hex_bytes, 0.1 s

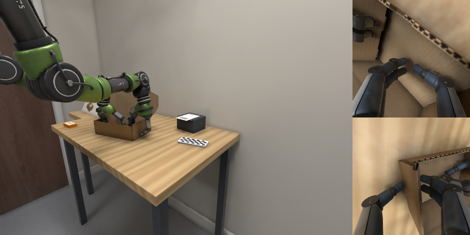R -188 287 779, -35 92 17, -83 -39 41, 32, tips 0 -23 144, 12 26 146, -12 26 146. L -301 305 851, 50 87 5, -86 50 -7, 10, tips 0 11 142, 12 -16 147, -12 -16 147. Base. Camera 325, 0 28 96, 100 0 0

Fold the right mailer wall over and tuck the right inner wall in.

7FB7F58158947F07FDD678008137FA8007F17FC8008008008008008008008008009D9800800800800800800800800800800800800
